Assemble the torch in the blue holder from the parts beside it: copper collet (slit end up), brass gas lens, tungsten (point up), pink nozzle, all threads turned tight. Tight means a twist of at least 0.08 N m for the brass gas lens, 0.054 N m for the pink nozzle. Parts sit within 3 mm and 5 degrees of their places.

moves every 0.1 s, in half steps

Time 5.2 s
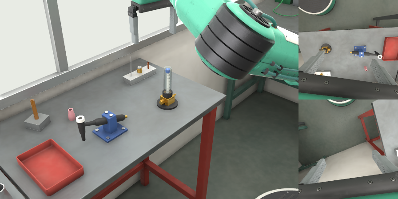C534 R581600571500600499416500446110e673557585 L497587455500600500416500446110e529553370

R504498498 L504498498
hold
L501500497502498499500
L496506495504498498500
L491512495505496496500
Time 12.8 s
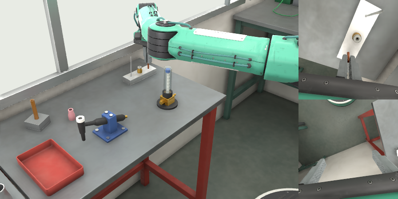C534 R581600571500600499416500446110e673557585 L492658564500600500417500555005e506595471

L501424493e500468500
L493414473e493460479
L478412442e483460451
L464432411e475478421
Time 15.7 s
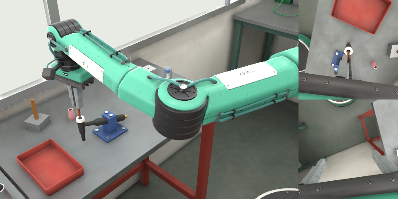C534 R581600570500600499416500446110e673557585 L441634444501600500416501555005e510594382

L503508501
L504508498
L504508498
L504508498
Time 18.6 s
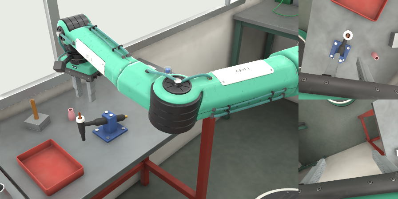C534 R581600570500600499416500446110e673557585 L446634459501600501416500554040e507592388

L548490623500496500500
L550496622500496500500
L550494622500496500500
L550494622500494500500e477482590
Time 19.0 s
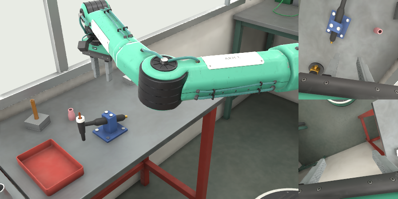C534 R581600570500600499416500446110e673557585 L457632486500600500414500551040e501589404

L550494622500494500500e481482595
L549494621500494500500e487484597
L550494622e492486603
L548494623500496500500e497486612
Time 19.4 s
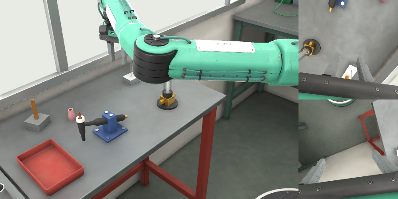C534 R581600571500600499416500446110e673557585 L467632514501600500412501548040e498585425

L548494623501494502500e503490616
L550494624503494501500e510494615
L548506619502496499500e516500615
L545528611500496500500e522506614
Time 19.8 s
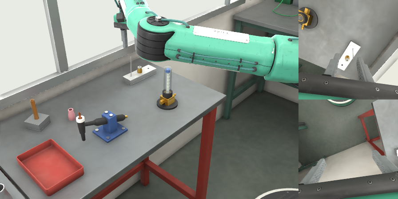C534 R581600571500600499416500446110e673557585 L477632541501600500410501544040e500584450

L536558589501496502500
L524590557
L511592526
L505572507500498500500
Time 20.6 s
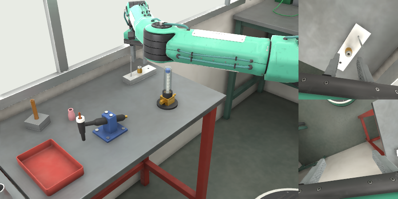C534 R581600570500600499416500446110e673557585 L483655555500600499409501542040e503593464

hold
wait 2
L502494499
hold
hold
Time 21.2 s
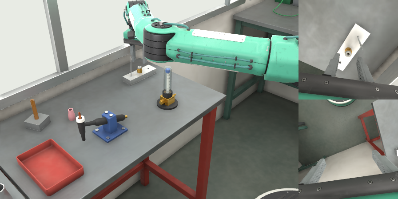C534 R581600571500600499416500446110e673557585 L482655555500600500409501542040e503593464

hold
L504514498e504500505
L503530497e502510506
L504536498e503516507
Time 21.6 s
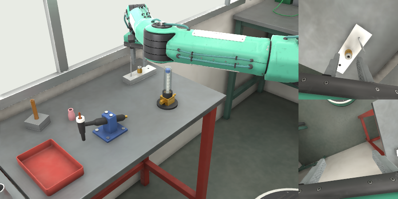C534 R581600570500600499416500446110e673557585 L482659555500600500409500542040e503594464

L504536498e504518509
L504528498e504518505
L502522499
L502510499
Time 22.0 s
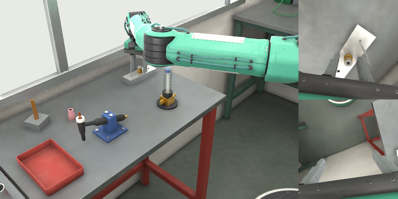C534 R581600570500600499416500446110e673557585 L482665555500600500409501542040e503597464

hold
hold
L504496498501500502473
hold
hold
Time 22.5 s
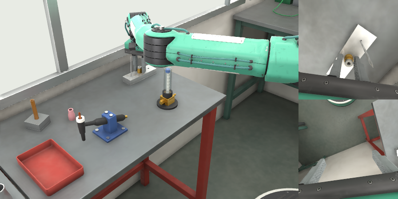C534 R581600570500600499416500446110e673557585 L483666555500600500409500542020e503597464

L502498499
L502494499
L502474499
L502446499500496500500
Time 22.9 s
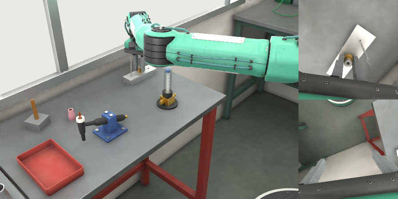C534 R581600571500600499416500446110e673557585 L482664555500600500409500542020e503596464

L503414497500480500500
L503386497500464500500e502454499
L502372495500450500500e504442505
L501370491499442498500e507444506
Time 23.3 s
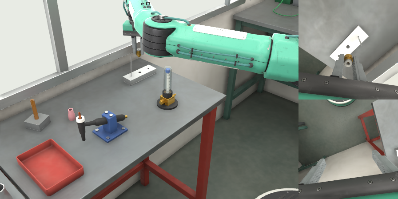C534 R581600570500600499416500446110e673557585 L482642554500600500402500518020e503587462

L496368486499436498500e508448503
L494370476500432500500e507446495
L489378459498424501500e505448485
L481390441498420501500e501456467
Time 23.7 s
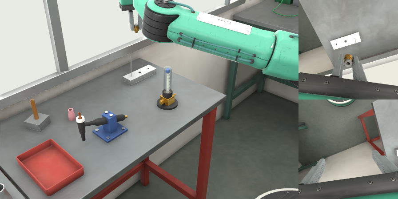C534 R581600571500600499416500446110e673557585 L480614549500600500406500466020e504574459

L470428413500416500500e488478442
L462466390499414498500e483496414
L457486377499410498500e484506400
L459488376500408500500e488512401
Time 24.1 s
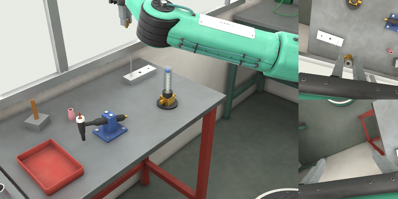C534 R581600570500600499416500446110e673557585 L472604526500600500447500415020e501572440

L459488378500408500500e493514407
L460490380497408499500e499514416
L460490380497408499500e504514418
L459490378500408500500
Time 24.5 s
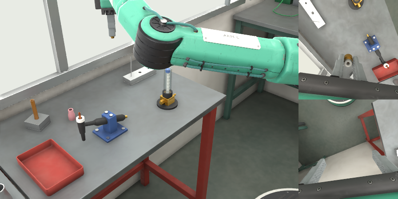C534 R581600571500600499416500446110e673557585 L462602500500600500514500401020e500575418

L457488377500410500500
L457488377498412501500
L459488378498416501500
L460490380500420500500
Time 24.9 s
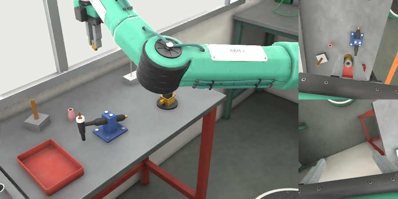C534 R581600570500600499416500446110e673557585 L452600473500600500573500431020e503581402

L458500381500422500500
L461516388498428501500
L471556410498434501500
L480594437500438500500
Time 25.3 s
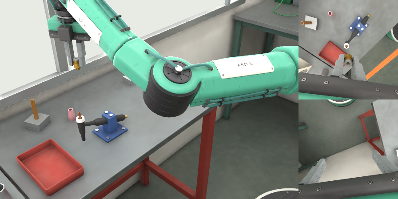C534 R581600570500600499416500446110e673557585 L444603451500600500597500475020e506587390

L490610465500448500500
L497608484500458500500
L501584493500474500500
L505552496500488500500
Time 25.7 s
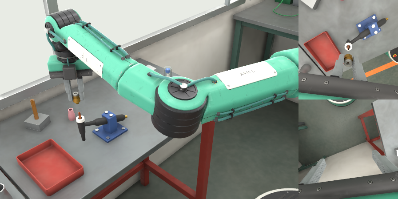C534 R581600571500600499416500446110e673557585 L441629444500600500599500512020e510593382

L504524500
hold
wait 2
L504496498
hold
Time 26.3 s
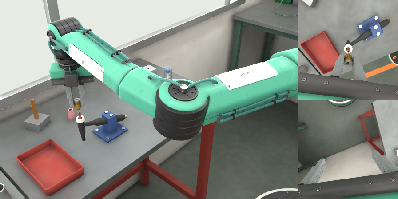C534 R581600570500600499416500446110e673557585 L441632444500600500599500514020e510594382

L503500501
L502504504
L502506504
L502508504
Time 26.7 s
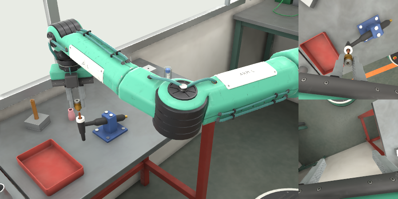C534 R581600571500600499416500446110e673557585 L441634444500600500599500514020e510594382

L503508503
L503506501
L503506501
L504508498
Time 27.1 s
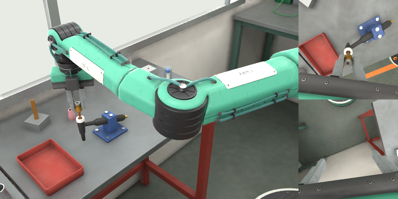C534 R581600570500600499416500446110e673557585 L441636445500600500599500514020e510594382

L504508498
L504506498
L504506498
L504508498
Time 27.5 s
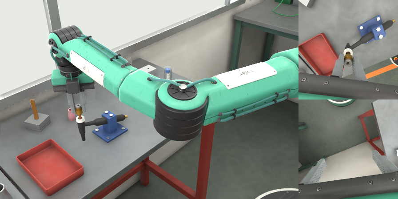C534 R581600571500600499416500446110e673557585 L441639445500600500599500514020e510594382

L504508498
L502508499
L503508501
L503506501
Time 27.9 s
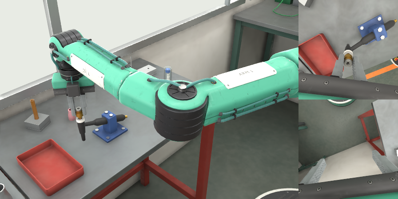C534 R581600570500600499416500446110e673557585 L441641445500600500599500514020e510594382

L504506498
L504506498
L504504498
L504500498
hold
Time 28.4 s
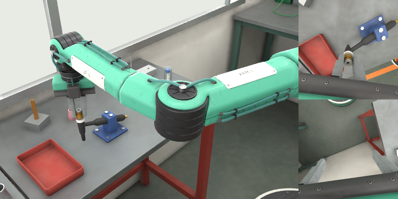C534 R581600571500600499416500446110e673557585 L441642445500600500599500514020e510594381

hold
L504500498500546500500
L504500498500592500500
L504500498500608500500
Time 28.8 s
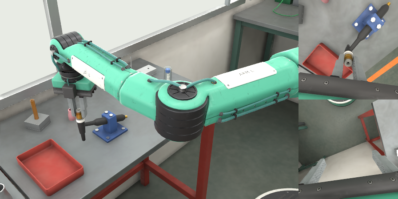C534 R581600571500600499416500446110e673557585 L441642445500600500595500470020e510594381

L504500498500610500500
L504500498500610500500
L504500498500610500500
L503500497500612500500
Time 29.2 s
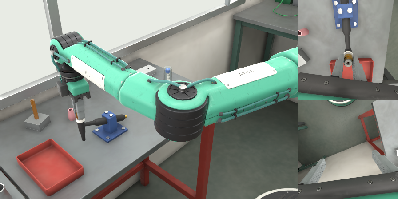C534 R581600571500600499416500446110e673557585 L441642445500600500543500410020e510594381

L503500497500610500500
L503500497501612502500
L503500497501610502500
L503500497500612500500
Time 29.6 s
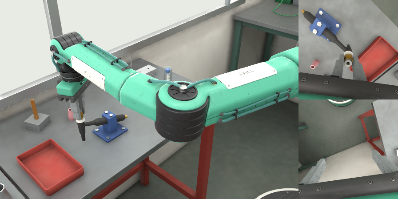C534 R581600571500600499416500446110e673557585 L441642445500600501461501408020e510595381

L503500497500610500500
L501500497498610501500
L501500497498612501500
L501498497501612502500
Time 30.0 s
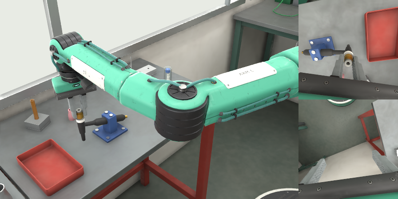C534 R581600571500600499416500446110e673557585 L441643445501600500406501466020e510594382

L501498497501610502500
L501498497501610502500
L501498497499610503500
L502498499499612503500
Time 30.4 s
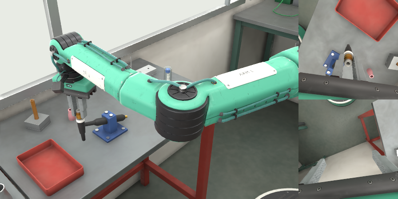C534 R581600571500600499416500446110e673557585 L441643445500600500412500547020e510595381

L502498499501612502500
L502498499500610500500
L502498499501608502500
L502498499501610502500
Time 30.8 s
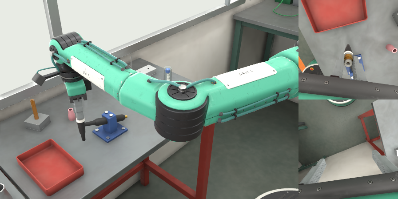C534 R581600570500600499416500446110e673557585 L441643445501600500475500597020e510595381

L502498499501610502500
L502498499501610502500
L504498498501600502500
L504498498501564502500
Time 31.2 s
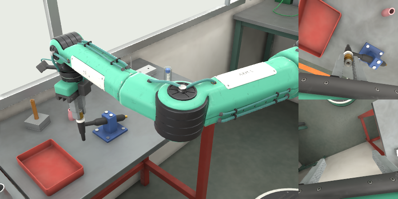C534 R581600571500600499416500446110e673557585 L441643445500600500549500587020e510595381

L504498498500524500500
hold
hold
L502498499500486500510
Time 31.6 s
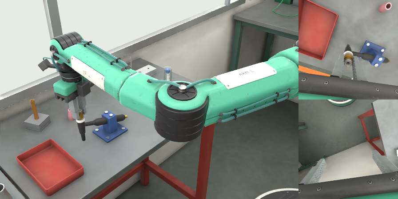C534 R581600571500600499416500446110e673557585 L441643445500600500552500585021e510595381

L502498499500468500500
L504498500500436500500
L504496500500406500500
L502496499500392500500
